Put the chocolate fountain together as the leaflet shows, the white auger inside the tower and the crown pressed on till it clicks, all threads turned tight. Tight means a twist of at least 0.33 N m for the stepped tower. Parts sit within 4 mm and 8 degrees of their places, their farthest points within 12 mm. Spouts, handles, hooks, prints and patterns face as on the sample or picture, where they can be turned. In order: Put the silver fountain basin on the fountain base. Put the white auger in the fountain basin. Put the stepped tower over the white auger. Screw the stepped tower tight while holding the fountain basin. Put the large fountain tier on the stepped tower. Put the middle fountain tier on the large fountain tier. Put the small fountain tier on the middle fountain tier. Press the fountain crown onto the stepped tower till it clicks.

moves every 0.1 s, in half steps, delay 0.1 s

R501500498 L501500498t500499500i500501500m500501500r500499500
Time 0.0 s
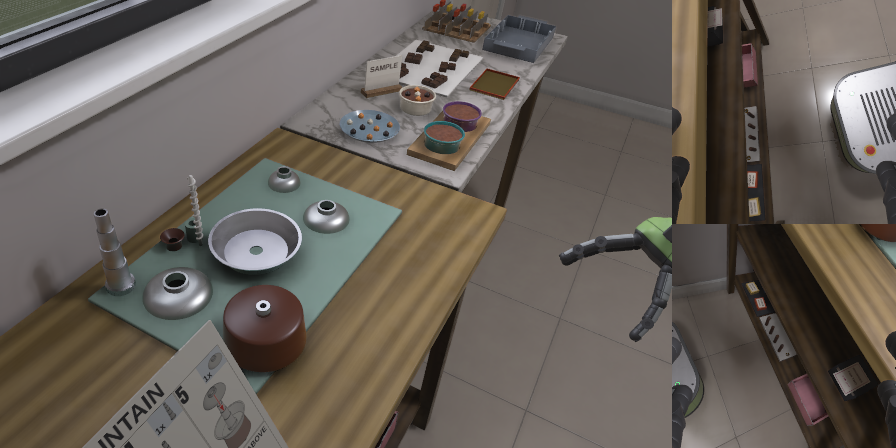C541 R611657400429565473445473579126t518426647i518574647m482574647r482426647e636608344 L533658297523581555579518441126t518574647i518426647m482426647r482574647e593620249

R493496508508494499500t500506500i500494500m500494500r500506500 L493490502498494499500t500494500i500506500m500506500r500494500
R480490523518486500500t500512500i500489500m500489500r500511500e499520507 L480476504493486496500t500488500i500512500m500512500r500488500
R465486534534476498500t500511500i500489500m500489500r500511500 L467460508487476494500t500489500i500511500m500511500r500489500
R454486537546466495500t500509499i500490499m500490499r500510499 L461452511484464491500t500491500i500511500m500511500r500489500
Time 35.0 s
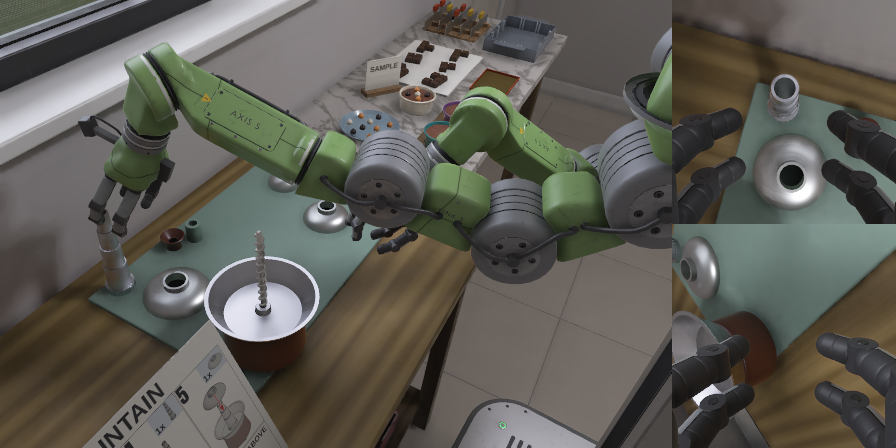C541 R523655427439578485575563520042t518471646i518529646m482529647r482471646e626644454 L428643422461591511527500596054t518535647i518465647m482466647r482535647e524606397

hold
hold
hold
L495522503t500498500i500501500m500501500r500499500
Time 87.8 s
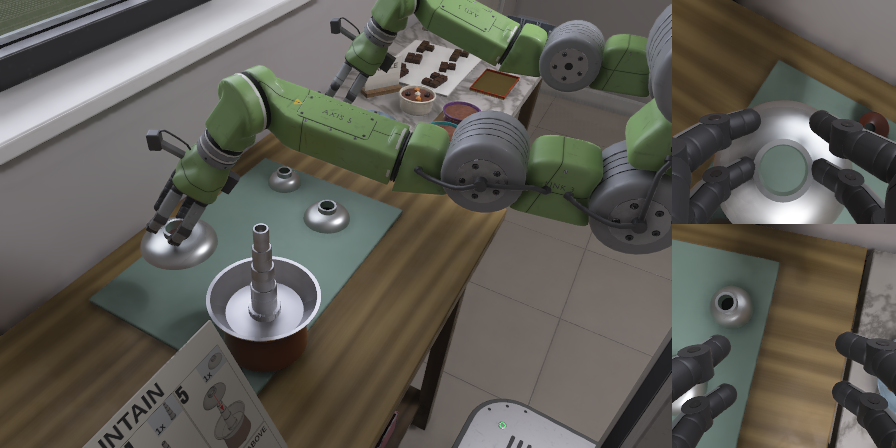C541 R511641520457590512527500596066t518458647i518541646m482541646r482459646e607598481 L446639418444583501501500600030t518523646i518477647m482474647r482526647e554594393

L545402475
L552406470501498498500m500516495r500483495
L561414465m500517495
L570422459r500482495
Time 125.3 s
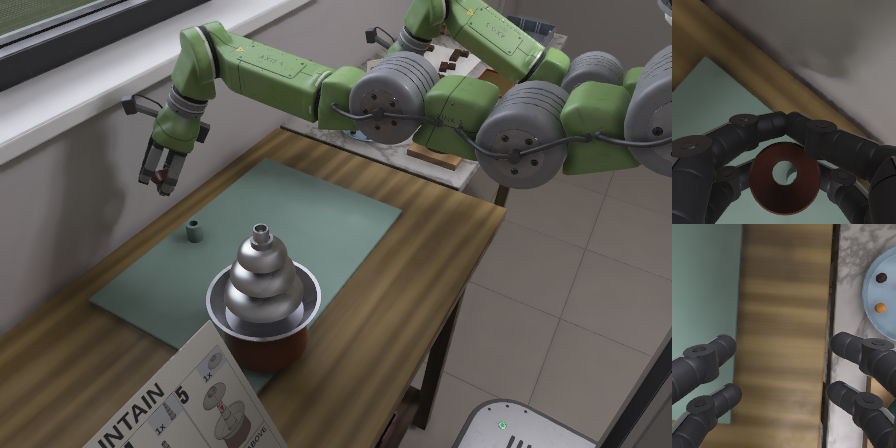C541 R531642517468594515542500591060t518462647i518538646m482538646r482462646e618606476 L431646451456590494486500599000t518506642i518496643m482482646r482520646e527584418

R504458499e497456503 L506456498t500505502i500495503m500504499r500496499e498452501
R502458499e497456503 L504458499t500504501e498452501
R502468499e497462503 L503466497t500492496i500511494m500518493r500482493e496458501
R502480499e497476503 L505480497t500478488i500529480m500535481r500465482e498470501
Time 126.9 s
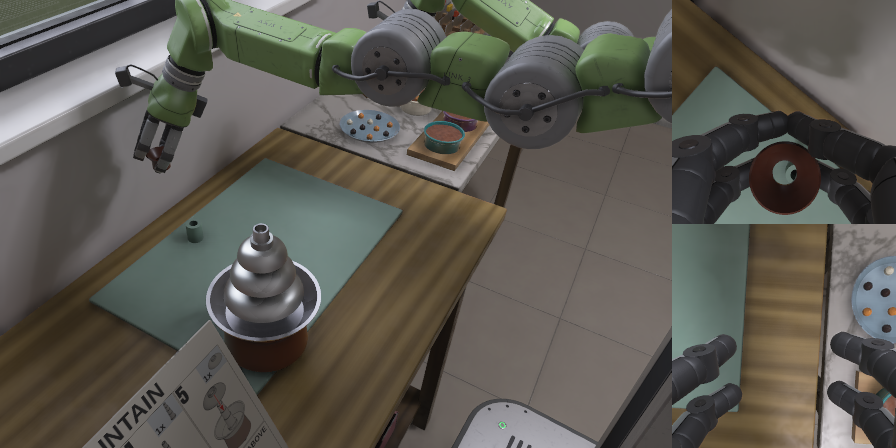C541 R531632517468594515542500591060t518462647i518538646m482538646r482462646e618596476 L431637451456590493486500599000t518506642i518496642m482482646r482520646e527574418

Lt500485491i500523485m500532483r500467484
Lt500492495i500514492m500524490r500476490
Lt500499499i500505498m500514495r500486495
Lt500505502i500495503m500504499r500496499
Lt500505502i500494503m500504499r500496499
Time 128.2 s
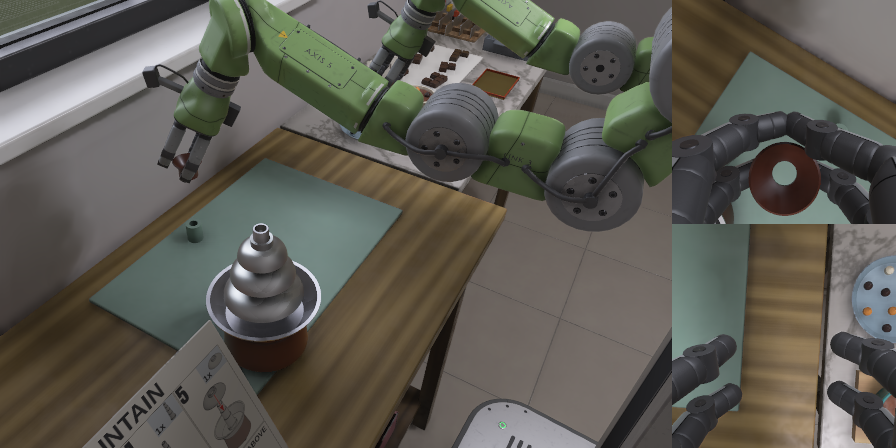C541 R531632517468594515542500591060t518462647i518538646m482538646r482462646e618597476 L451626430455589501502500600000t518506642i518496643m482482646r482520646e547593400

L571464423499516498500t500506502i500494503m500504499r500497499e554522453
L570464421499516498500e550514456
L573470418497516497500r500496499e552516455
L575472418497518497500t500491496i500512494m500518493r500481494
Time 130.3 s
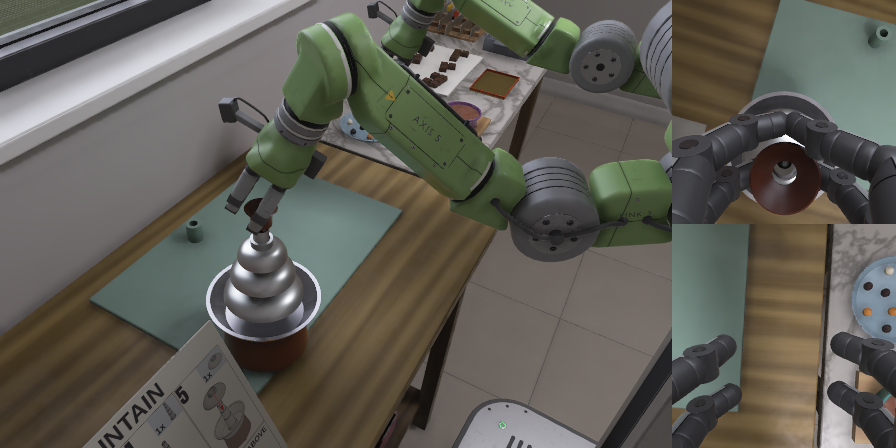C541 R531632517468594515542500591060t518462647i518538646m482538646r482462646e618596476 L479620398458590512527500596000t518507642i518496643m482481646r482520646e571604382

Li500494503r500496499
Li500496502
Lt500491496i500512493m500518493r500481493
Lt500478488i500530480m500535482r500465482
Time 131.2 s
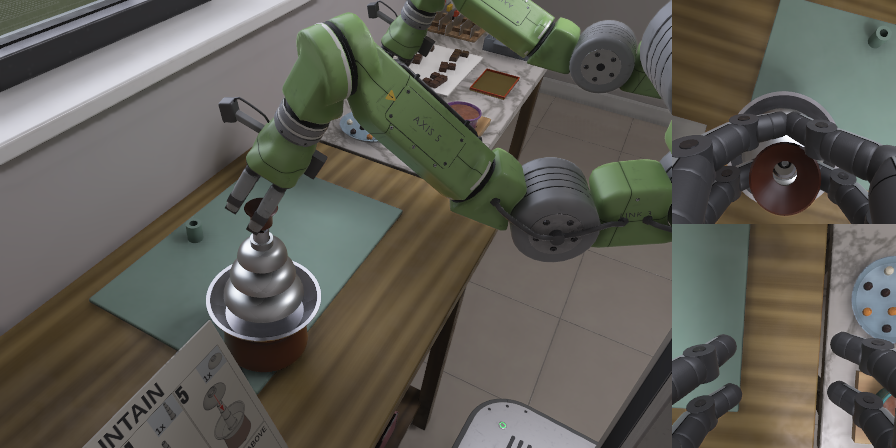C541 R531632517468594515542500591060t518462647i518538646m482538646r482462646e618596476 L479620398458590512527500596000t518506642i518496642m482482646r482520646e571604382

Lt500506502i500494503m500503499r500496499
Lm500504499r500496499
hold
Lt500491496i500512494m500519493r500482494
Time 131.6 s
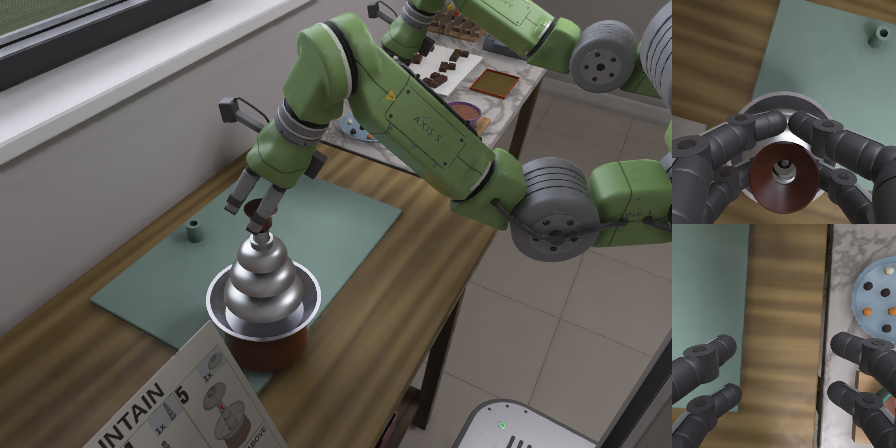C541 R531632517468594515542500591060t518462647i518538646m482538646r482462646e618596476 L479620398458590512527500596004t518511644i518492645m482480647r482521646e571604382

Lt500478488i500530480m500535481r500465482
Lt500471481i500538469m500545470r500454471
Lt500478487i500530478m500540476r500460477
Lt500485491i500522486m500531484r500468484
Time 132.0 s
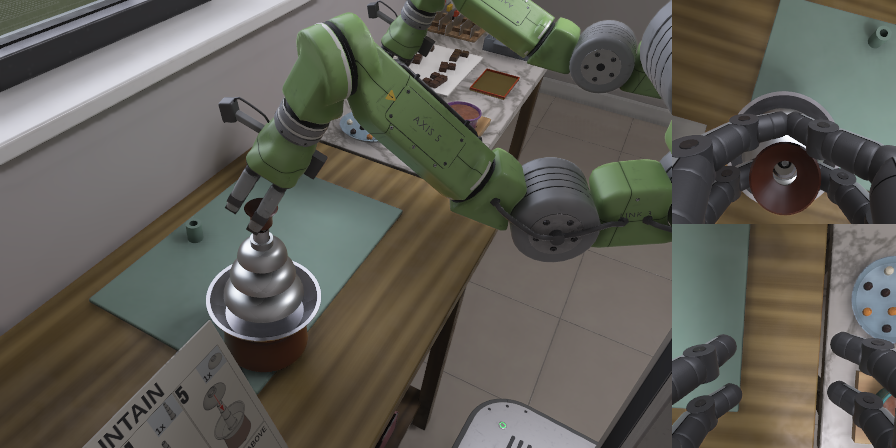C541 R531632517468594515542500591060t518462647i518538646m482538646r482462646e618596476 L479620398458590512527500596000t518506642i518496642m482482646r482520646e571604382

Lt500492496i500513493m500523491r500477491
Lt500499500i500504499m500513496r500486496
L502502499t500506502i500495503m500504499r500496499
L502512499499500498500i500495503m500504499r500496499
L502520499
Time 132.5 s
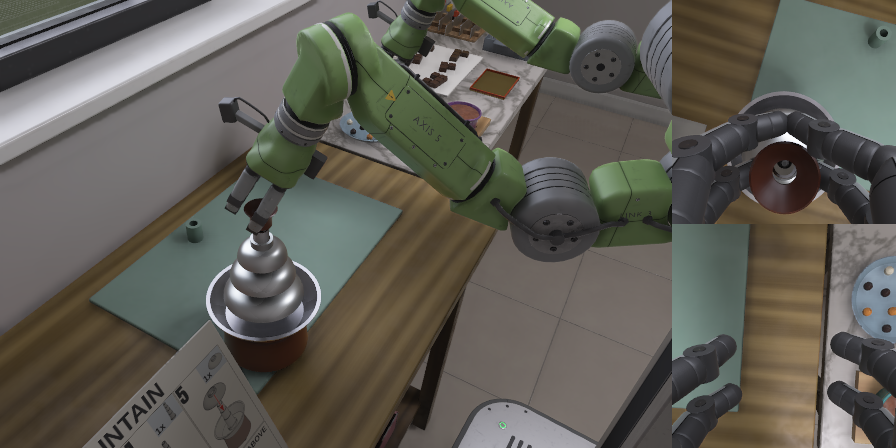C541 R531632517468594515542500591060t518462647i518538646m482538646r482462646e618596476 L479621398458590512527500596000t518510644i518494644m482480646r482521646e571604382

L502522499t500489495i500515491m500522491r500478491
L502518501t500476487i500532477m500538479r500462480
Lt500472482i500536470m500545470r500455471
Lt500480488i500528480m500538478r500461479
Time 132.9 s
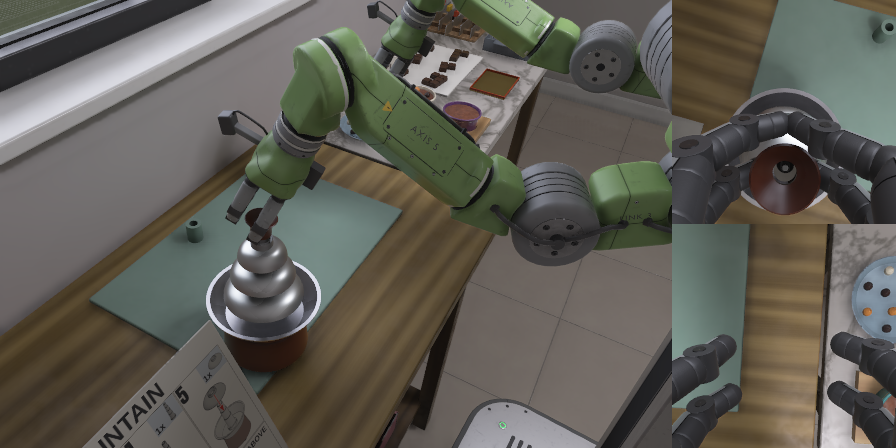C541 R531632517468594515542500591060t518462647i518538646m482538646r482462646e618596476 L479625398459590512527500596000t518506642i518497642m482482646r482520646e572606382

L504498499t500487492i500520488m500530485r500470486
Lt500494496i500511494m500521491r500479492
Lt500501500i500501500m500512497r500489497
Lt500506502i500494503m500504499r500496499
L502500501i500494503r500496499
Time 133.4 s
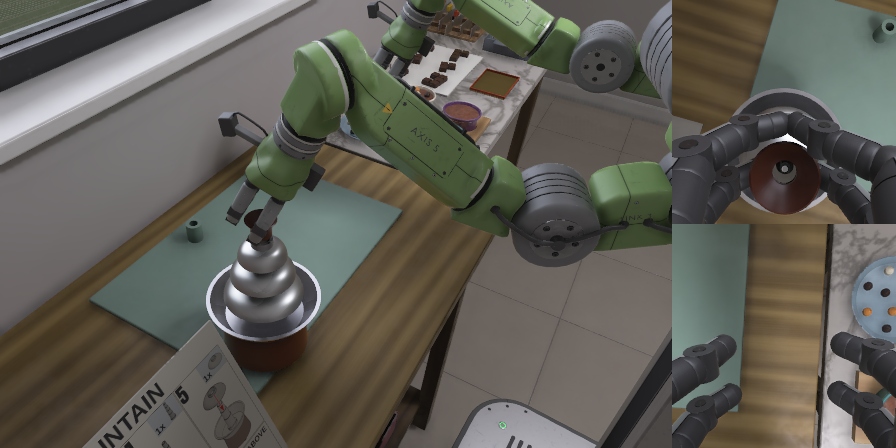C541 R531632517468594515542500591060t518462647i518538646m482538646r482462646e618596476 L479625398459590512527500596000t518508643i518495643m482481646r482521646e572605382

hold
Lt500488495i500515492m500522491r500478492
Lt500475486i500533477m500538479r500462480
Lt500472482i500537470m500545470r500455471
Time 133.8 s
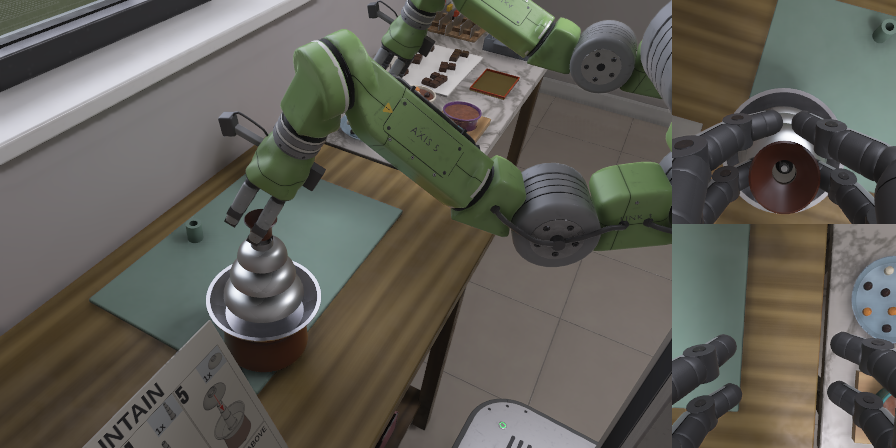C541 R531632517468594515542500591060t518462647i518538646m482538646r482462646e618596476 L479625398459590512527500596000t518507642i518496643m482481646r482520646e572606382

L502500499t500480488i500528480m500539478r500462479
Lt500487493i500520488m500530485r500470486
Lt500494497i500511494m500521492r500479492
Lt500501500i500502499m500512496r500489496
Lt500506502i500494503m500504499r500497499
hold
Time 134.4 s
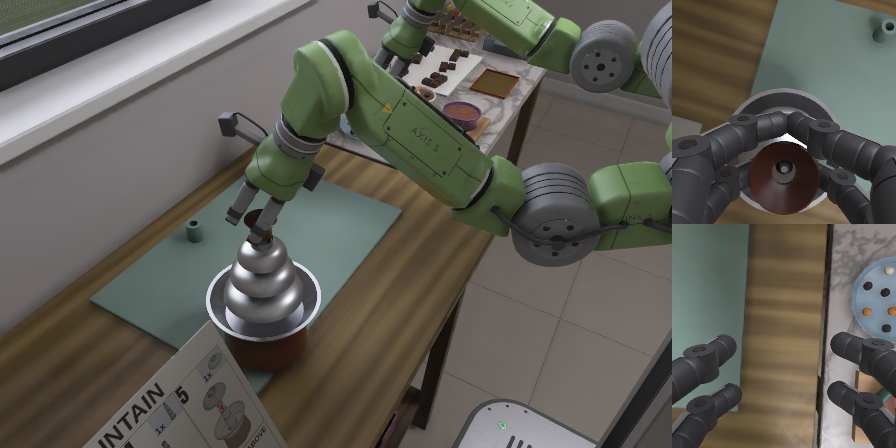C541 R531632517468594515542500591060t518462647i518538646m482538646r482462646e618596476 L479625398459590512527500596000t518509643i518495643m482481646r482521646e572606382

hold
Lt500487494i500517490m500524490r500476491
Lt500474485i500534476m500539478r500461479
Lt500473482i500536471m500545471r500455472
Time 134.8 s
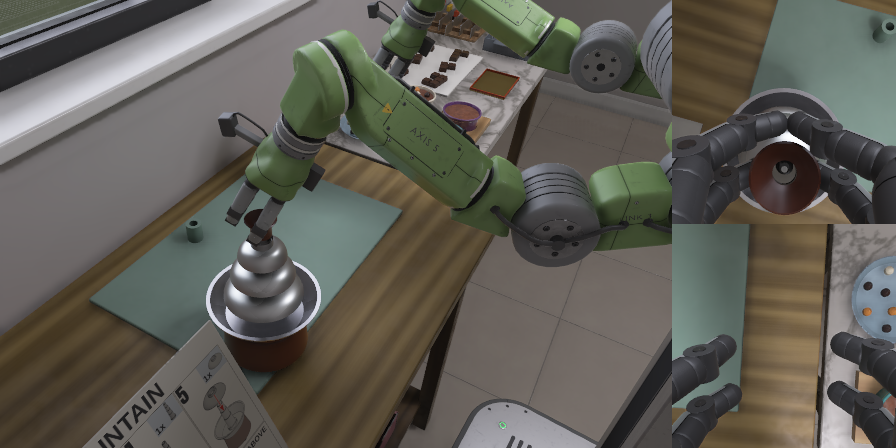C541 R531632517468594515542500591060t518462647i518538646m482538646r482462646e618596476 L479625398459590512527500596000t518506642i518496642m482482646r482520646e572606382

Lt500481489i500527482m500538479r500463480
Lt500488493i500519489m500529486r500471487
Lt500495497i500510495m500520492r500480492
Lt500502501i500501501m500511497r500490497
Lt500506502i500494503m500504499r500497499
Li500494503r500496499
Lt500506501i500492502m500502499r500497499
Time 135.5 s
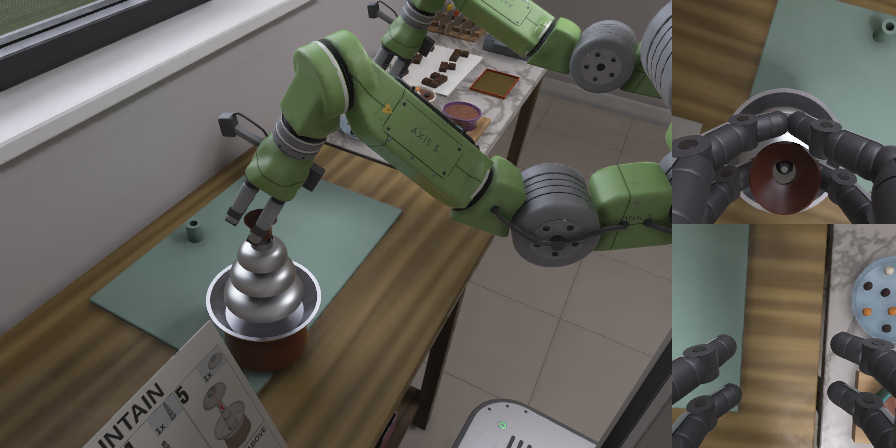C541 R531632517468594515542500591060t518462647i518538646m482538646r482462646e618596476 L479625398459590512527500596001t518511643i518493644m482481646r482521646e572606382

Lt500514502i500484503m500495500r500503500
L502502499t500522502i500475502m500488500r500510500
Lt500520502i500477501m500487501r500511501
hold
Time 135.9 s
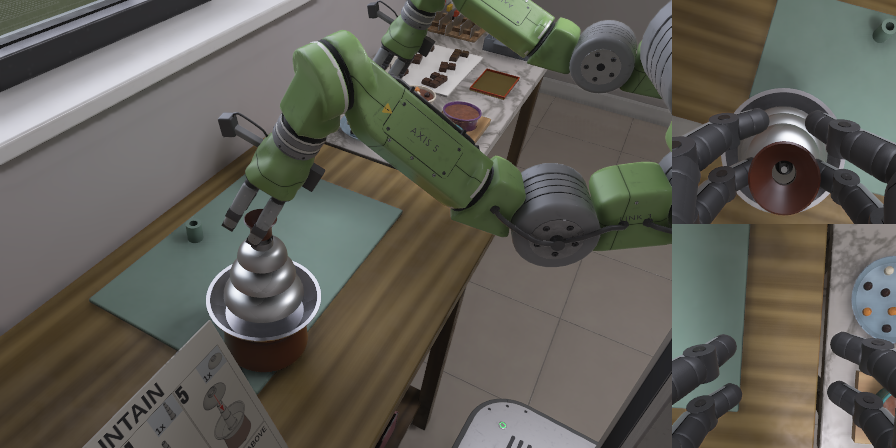C541 R531632517468594515542500591060t518462647i518538646m482538646r482462646e618596476 L479625398459590512527500596040t518529646i518473648m482473646r482527646e572606382

Lt500504500i500494499
L504488501t500499500i500499500r500502500
L506472500i500501500
L506460500
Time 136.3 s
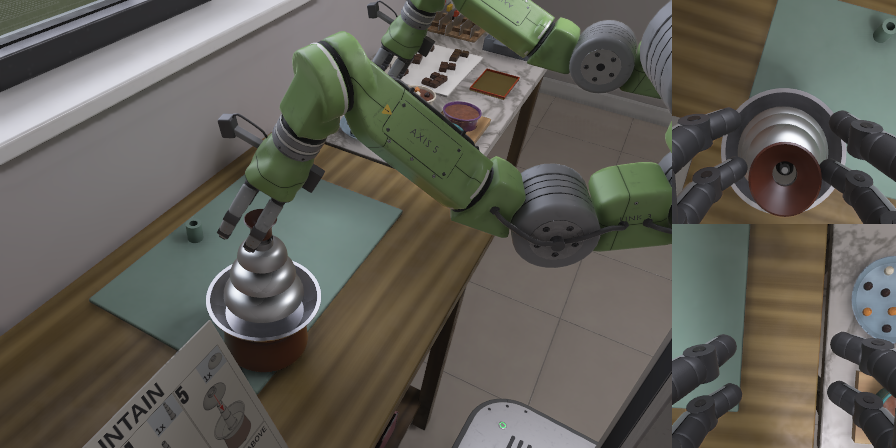C541 R531632517468594515542500591060t518462647i518538646m482538646r482462646e618596476 L479624398459590512527500596055t518535646i518464647m482467647r482533647e572605382

L506458500
L504468499i500501500
L504482499
Lt500499500i500502500
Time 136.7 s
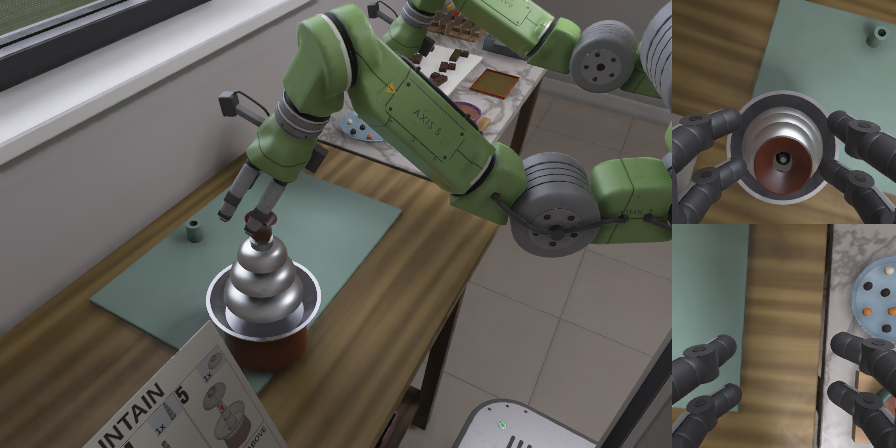C541 R531632517468594515542500591060t518462647i518538646m482538646r482462646e618596476 L480617398459590512527500596054t518535646i518465647m482467647r482533647e571601382

hold
Lm500501500r500499500
Lt500495500i500506499m500506499r500495499
L502500499r500495499
Lt500495500i500506500m500506500r500495500
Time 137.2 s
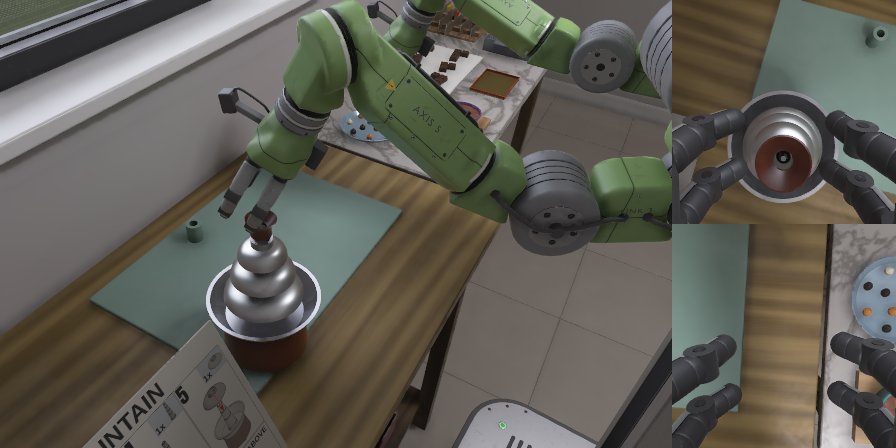C541 R531632517468594515542500591060t518462647i518538646m482538646r482462646e618596476 L480617398459590512527500596046t518531647i518469647m482470647r482531646e571601382

Lt500495500i500505500m500505500r500496500
L502500501t500495500i500505500m500505500r500496500
Lt500495500i500505500m500505500r500496500
Lt500495500i500505500m500505500r500496500
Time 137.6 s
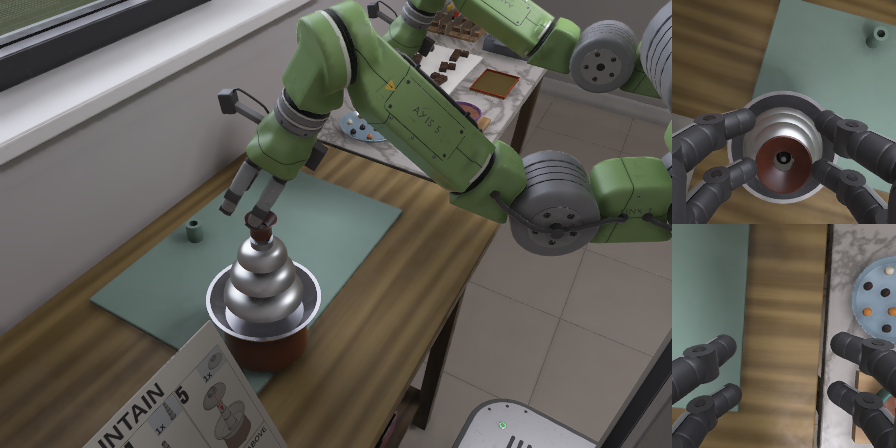C541 R531632517468594515542500591060t518462647i518538646m482538646r482462646e618596476 L480617398459590512527500596034t518525647i518475647m482476647r482526646e571601382

Lt500495500i500505500m500505500r500496500
Lt500495500i500505500m500505500r500496500
L504500499t500495500i500505500m500505500r500496500
Lt500495500i500505500m500505500r500496500
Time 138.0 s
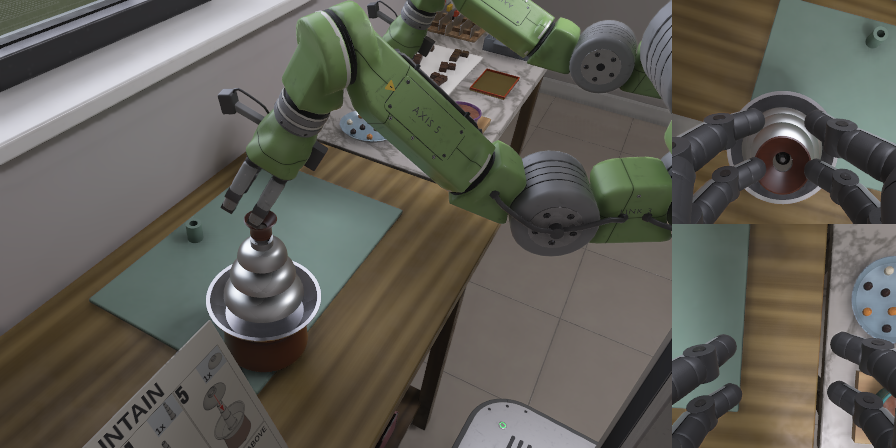C541 R531632517468594515542500591060t518462647i518538646m482538646r482462646e618596476 L480617399459590512527500596022t518519647i518481647m482482647r482521646e571601382

Lt500495500i500505500m500505500r500496500
Lt500495500i500505500m500505500r500496500
L502500499t500495500i500505500m500505500r500496500
Lt500495500i500505500m500505500r500496500
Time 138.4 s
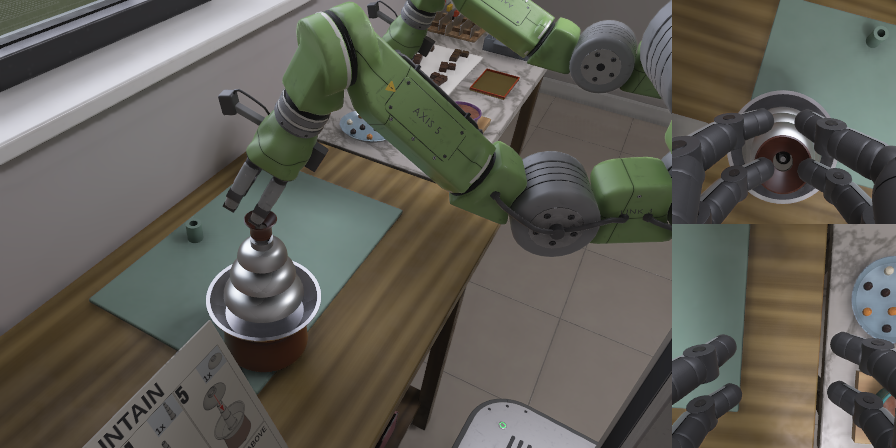C541 R531632517468594515542500591060t518462647i518538646m482538646r482462646e618596476 L480618398459590512527500596010t518512647i518487647m482487647r482517646e571602382

L502502499t500495500i500505500m500505500r500496500
L504504499t500495500i500505500m500505500r500496500
L504504501t500496500i500505500m500505500r500496500
L502508501t500497500i500504500r500496500
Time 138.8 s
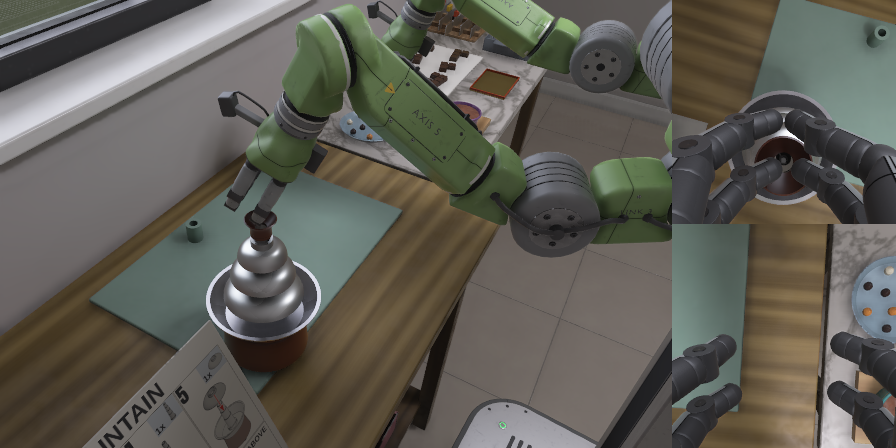C541 R531632517468594515542500591060t518462647i518538646m482538646r482462646e618596476 L480619398459590512527500596000t518506647i518492647m482493647r482512646e571602382

L502514499r500496501
L502518499r500496500
L500518500r500495500
L500522500t500496498i500507497m500505498r500497498
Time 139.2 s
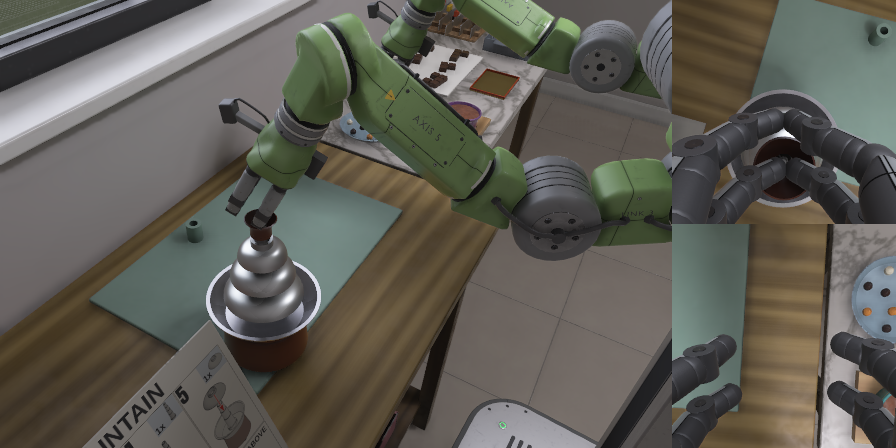C541 R531632517468594515542500591060t518462647i518538646m482538646r482462646e618596476 L480621398458590512527500596000t518506647i518493648m482495647r482507647e572603382

L498528501t500495497i500508496m500506497r500497498
L496534501t500495498i500508497r500497498
L496542501t500495498i500508497r500498499
L496544501i500507497m500505498
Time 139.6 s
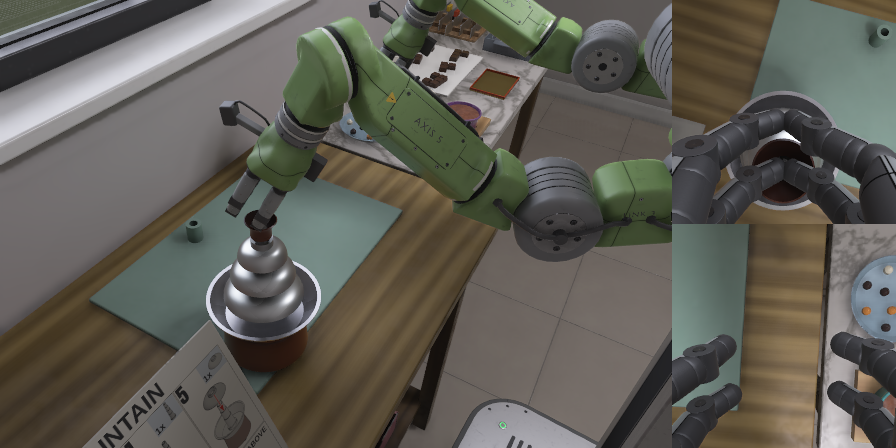C541 R532632517468593515542500591060t518462647i518538646m482538646r482462646e618596477 L479621399458590512527500596000t518506647i518494647m482495646r482506645e571604382

Lm500505498r500499500
Lm500504498r500499500
Lt500496498r500501500
L498536499m500504498
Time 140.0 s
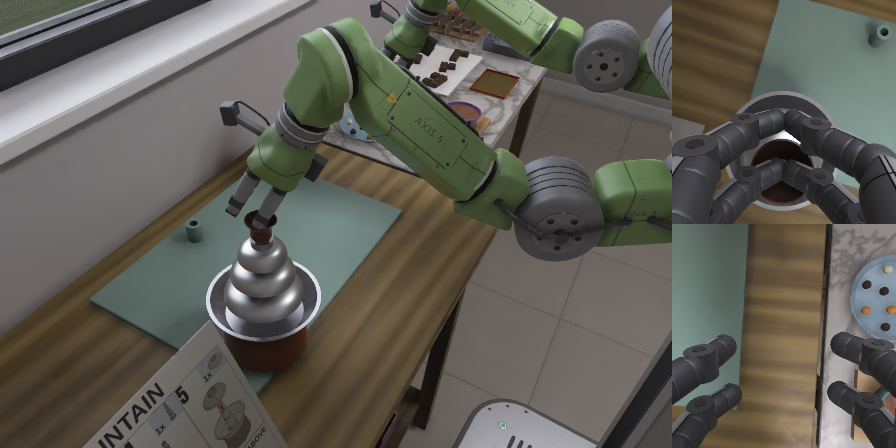C541 R532632517468593515542500591060t518462647i518538646m482538646r482462646e618596477 L479621399458590512527500596000t518506647i518494647m482495646r482505644e571604382

L499522498i500506497m500503499
L502508499r500502501
L504494499t500496498m500502499
L506482498m500501499
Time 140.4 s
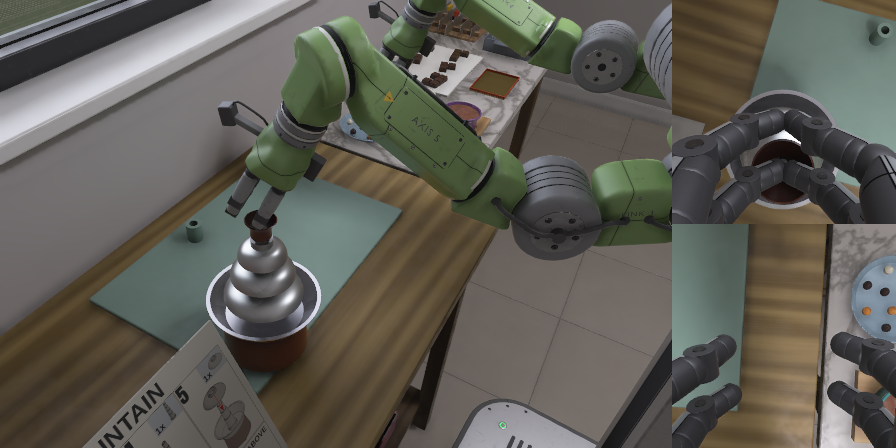C541 R531632517468594515542500591060t518462647i518538646m482538646r482462646e618596477 L479621399459591511527500596000t518506647i518494647m482495646r482506644e571603382

L508472498t500497498r500502500
L508474498m500502499
L506486500i500505497r500499499
hold
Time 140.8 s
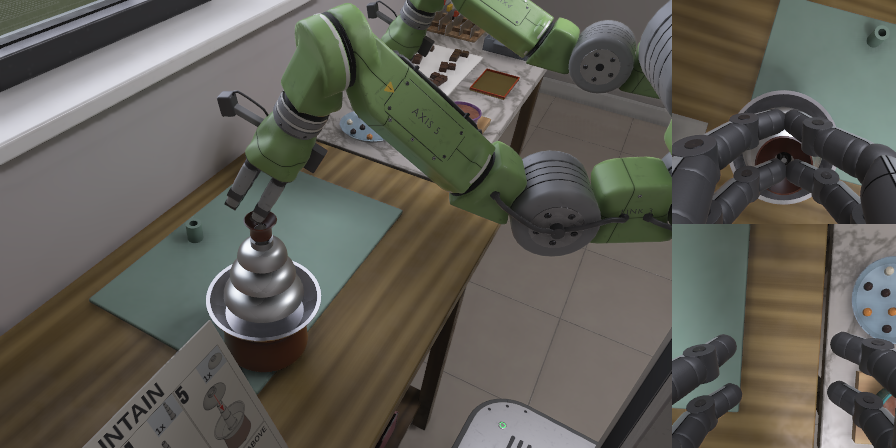C541 R531632517468594515542500591060t518462647i518538646m482538646r482462646e618596476 L480617398459590512527500596000t518506646i518494647m482495645r482509645e571601382

Li500505498m500502499
Li500505498r500498500
Lm500503499
Lt500498499i500504498m500502500r500499500
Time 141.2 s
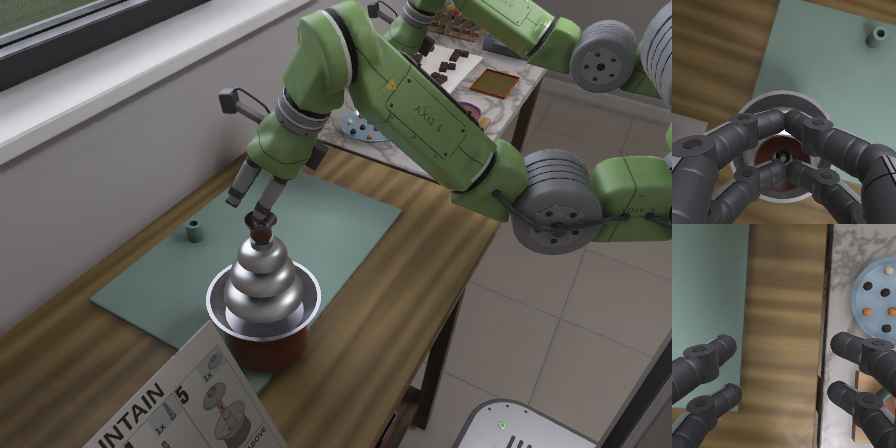C541 R531632517468594515542500591060t518462647i518538646m482538646r482462646e618596476 L480617398459590512527500596000t518506646i518493647m482495645r482509645e571601382

Lt500508500i500494500m500492501r500507501
Lt500523501i500477501m500476502r500522502
Lt500530500i500468500m500467501r500529501
Lt500524500i500474500
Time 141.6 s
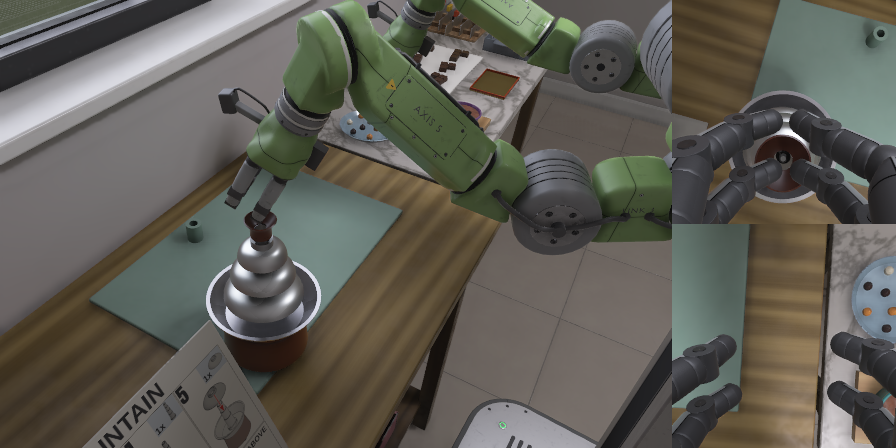C541 R531632517468594515542500591060t518462647i518538646m482538646r482462646e618596476 L480617398459590512527500596024t518521647i518481647m482481647r482521647e571601382

Lt500512499
Li500495500m500495500r500504500
Lt500500499i500499500m500499500
Lt500499500
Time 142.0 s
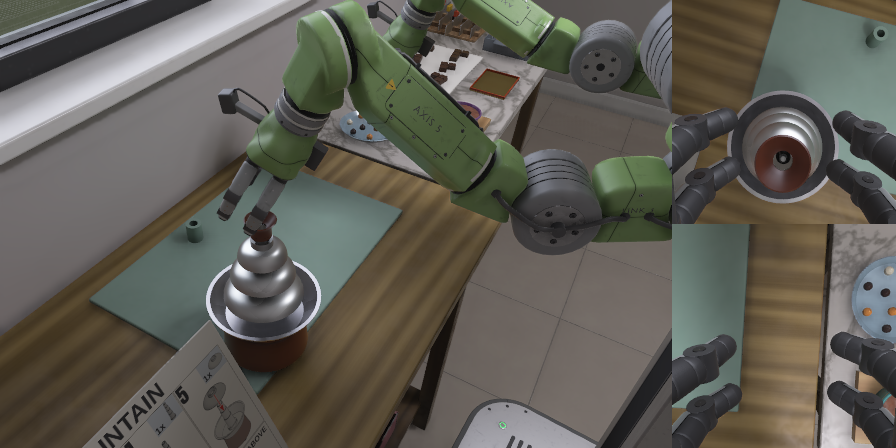C541 R531632517468594515542500591060t518462647i518538646m482538646r482462646e618596476 L480617398459590512527500596059t518537646i518462647m482462647r482538646e571601382

Lr500499500
Li500501500m500501500
Lt500499500
L502498499r500499500
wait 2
L508508498t500495500i500505499m500505499r500495500
L514526498
L510538499t500495500i500505500m500505500r500495500
L498538501t500496500i500505500m500504500r500495500
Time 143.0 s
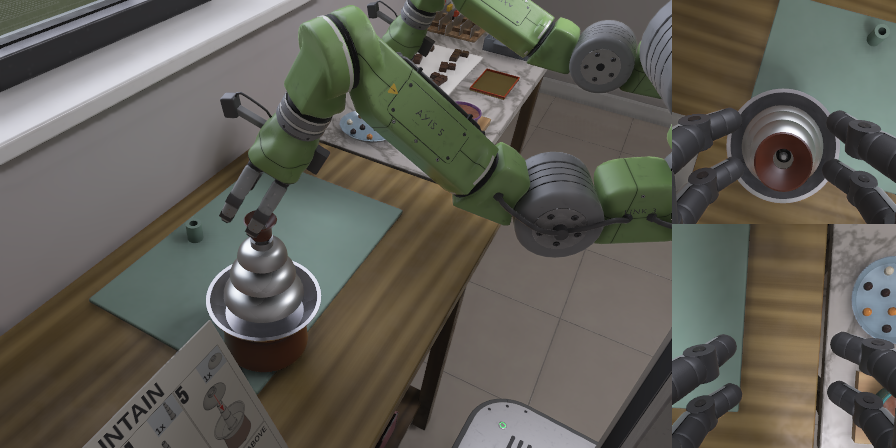C541 R531632517468594515542500591060t518462647i518538646m482538646r482462646e618596476 L481621398459590512527500596051t518533646i518466646m482466646r482534647e573603382

L492528502t500496500m500504500r500495500
Lt500496500i500505500m500505500r500495500
L500502500t500496500i500505500r500495500
Lt500496500m500504500r500495500
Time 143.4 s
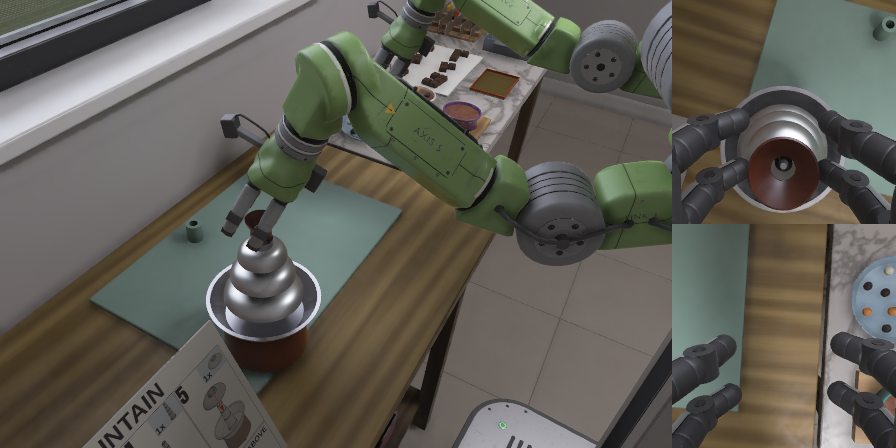C541 R531632517468594515542500591060t518462647i518538646m482538646r482462646e618596476 L480625398459590512527500596040t518528646i518471646m482471646r482528647e573605382

Lt500496500i500505500m500504500r500495500
Lt500496500i500504500m500504500r500495500
Lt500496500i500504500m500504500r500495500
Lt500496500i500504500m500504500r500495500
